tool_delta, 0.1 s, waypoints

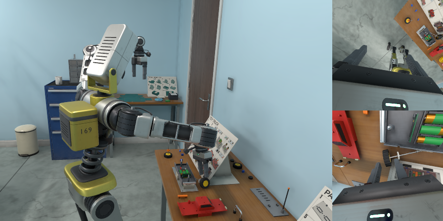R 220 644 1099, 13 97 -21, -43 25 87, 37. L -162 202 1490, 0 100 0, 62 0 -79, 110. Base. Camera 721, 1 27 96, 100 -4 0

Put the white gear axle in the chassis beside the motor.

R499499521500500499500 L500500500 B501500500
